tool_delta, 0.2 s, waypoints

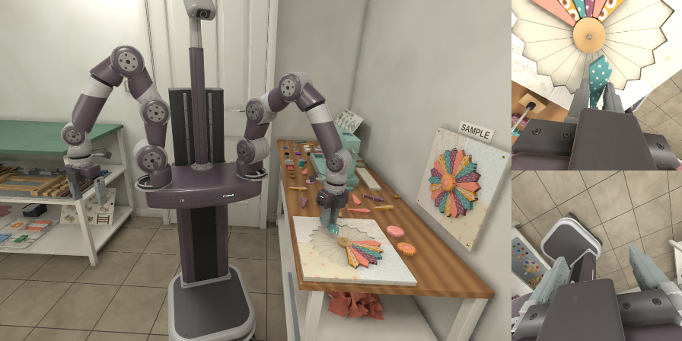R -546 448 798, 0 100 -1, -96 0 29, 94. L 267 505 783, 0 100 1, -89 1 -45, 24. Base. Camera 576, 1 38 92, 100 -3 0

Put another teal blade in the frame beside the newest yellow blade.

R500500500500500500500 L595527507500502575494 B500500500
